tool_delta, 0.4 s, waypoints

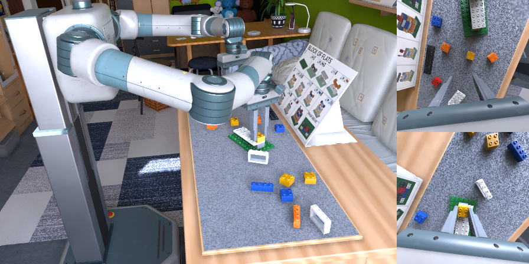R 175 567 1027, 0 100 0, -88 0 -47, 30. L 117 506 1299, 0 100 0, -89 0 -46, 59. Base. Camera 630, -3 47 88, 100 6 0

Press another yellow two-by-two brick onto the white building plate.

R500500494500500500513 L504503502500500503493 B500500500
